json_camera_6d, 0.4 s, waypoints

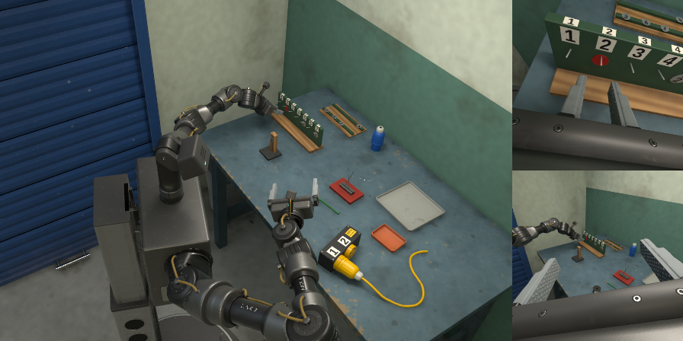R 112 45 1520, 13 -63 76, 95 -13 -27, 110. L 98 -273 2378, 65 15 74, 54 59 -60, 31. Base. Camera 1531, 3 -72 -69
{"right": {"position": [0.112, 0.045, 1.520], "rotation": [-0.269, -0.765, -0.586, 0.954, -0.127, -0.272], "gripper": 0.110}, "left": {"position": [0.098, -0.273, 2.378], "rotation": [0.525, -0.794, -0.308, 0.544, 0.591, -0.596], "gripper": 0.031}, "base": [0.000, 0.000, 0.000]}

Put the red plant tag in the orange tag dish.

{"right": {"position": [0.112, 0.045, 1.520], "rotation": [-0.269, -0.765, -0.586, 0.954, -0.127, -0.272], "gripper": 0.110}, "left": {"position": [0.128, -0.279, 2.402], "rotation": [0.505, -0.796, -0.334, 0.544, 0.594, -0.593], "gripper": 0.031}, "base": [0.000, 0.000, 0.000]}
